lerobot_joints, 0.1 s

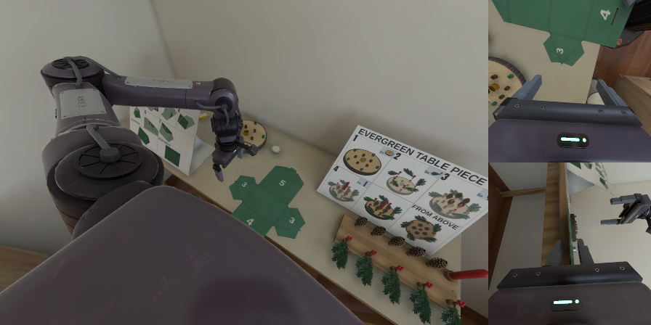R joints -4 16 -79 70 25 33 -76, 244 155 -1, 52 85 0, 1 0 100, 30. L joints 67 83 -82 122 -79 -10 48, 345 349 156, 0 0 -100, -98 -17 0, 110. Torso joints 816. Base. Camera 105 53 717, 42 40 -82, 69 -72 0
{"right_j1.pos": -3.6, "right_j2.pos": 15.8, "right_j3.pos": -79.2, "right_j4.pos": 70.5, "right_j5.pos": 25.5, "right_j6.pos": 33.1, "right_j7.pos": -75.8, "right_grip.pos": 27, "left_j1.pos": 67.0, "left_j2.pos": 83.1, "left_j3.pos": -81.9, "left_j4.pos": 121.9, "left_j5.pos": -78.6, "left_j6.pos": -10.3, "left_j7.pos": 47.6, "left_grip.pos": 100, "t1.pos": 816.4, "forward.pos": 0.0, "left.pos": 0.0, "turn_left.pos": 0.0}

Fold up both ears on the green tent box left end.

{"right_j1.pos": -3.4, "right_j2.pos": 15.6, "right_j3.pos": -79.1, "right_j4.pos": 70.3, "right_j5.pos": 25.4, "right_j6.pos": 33.0, "right_j7.pos": -75.7, "right_grip.pos": 0, "left_j1.pos": 67.0, "left_j2.pos": 83.1, "left_j3.pos": -81.9, "left_j4.pos": 121.9, "left_j5.pos": -78.6, "left_j6.pos": -10.3, "left_j7.pos": 47.6, "left_grip.pos": 100, "t1.pos": 816.4, "forward.pos": -0.1, "left.pos": -0.2, "turn_left.pos": 0.0}
